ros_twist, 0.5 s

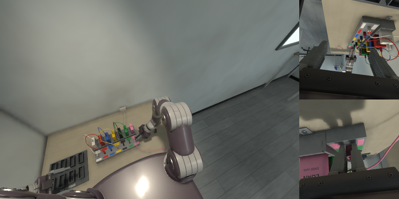R 371 -73 51, 0 72 -70, -100 -1 -1, 15. L 245 343 192, 16 -67 -73, 99 8 13, 94. Base. Camera 12 -29 914, 61 -26 -75, -39 -92 0

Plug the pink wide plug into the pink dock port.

right_twist: {linear: {x: -0.001, y: -0.002, z: -0.002}, angular: {x: 0.00, y: 0.00, z: 0.00}}
right_gripper: {position: 0.000}
left_twist: {linear: {x: -0.001, y: 0.000, z: 0.000}, angular: {x: 0.00, y: 0.00, z: 0.00}}
left_gripper: {position: 0.094}
cmd_vel: {linear: {x: 0.000, y: 0.000}, angular: {z: 0.000}}
